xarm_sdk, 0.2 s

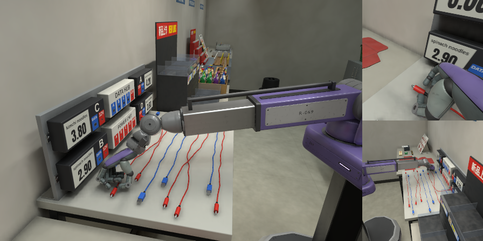R 847 -4 859, 6 45 -89, 99 -16 -2, 8, tips 18 29 104, 18 67 105, 6 36 87, -8 32 79, -18 32 70. Base. Camera 779 632 1354, -19 -90 -39, -98 20 2
arm.set_servo_cartesian([847.4, -3.8, 858.8, -178.6, -27.0, 79.9])
arm.set_gripper_position(73)
arm.move_thumb(18.0, 28.6, 104.2)
arm.move_index(17.7, 66.8, 105.1)
arm.move_middle(6.3, 36.4, 86.8)
arm.move_ring(-8.4, 31.6, 78.7)
arm.move_little(-17.9, 32.3, 70.3)
base.move(0.0, 0.0, 0.0)

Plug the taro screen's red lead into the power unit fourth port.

arm.set_servo_cartesian([849.4, 1.5, 846.6, -178.5, -27.0, 80.4])
arm.set_gripper_position(68)
arm.move_thumb(18.1, 28.6, 104.6)
arm.move_index(17.7, 67.2, 104.6)
arm.move_middle(6.2, 36.6, 87.0)
arm.move_ring(-8.4, 31.0, 77.6)
arm.move_little(-17.7, 32.3, 70.6)
base.move(0.1, 0.1, 0.0)
